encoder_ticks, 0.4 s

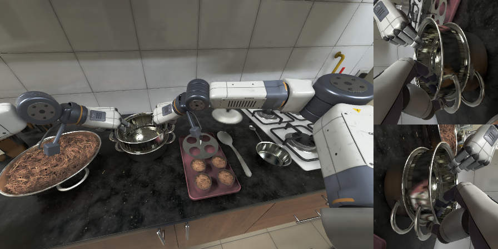R joints 109 35 -100 109 82 -41 -19, 562 0 982, 58 0 -81, 0 100 0, 13, tips 15 33 124, 22 62 126, 9 62 125, -10 43 57, -22 41 52. L joints 107 63 -97 112 103 -45 -54, 562 186 983, 58 0 -81, 0 100 0, 14, tips 16 -33 124, 25 -62 126, 8 -62 125, -10 -43 56, -22 -42 51. Torso joints 574. Base. Head -10 37. Camera 136 -15 1300, 79 -14 -60, -17 -98 0
3290,2445,910,3287,2982,1584,1831,13,15,33,124,22,62,126,9,62,125,-10,43,57,-22,41,52,3265,2762,941,3320,3225,1537,1428,14,16,-33,124,25,-62,126,8,-62,125,-10,-43,56,-22,-42,51,574,0,0,2048,1934,2470

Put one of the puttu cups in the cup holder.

3292,2444,912,3287,2986,1581,1830,48,15,16,124,23,79,126,7,79,125,-10,39,64,-21,39,59,3268,2761,942,3319,3227,1533,1429,66,15,-7,124,24,-88,125,7,-87,125,-10,-39,63,-21,-41,56,574,0,0,2048,1934,2470
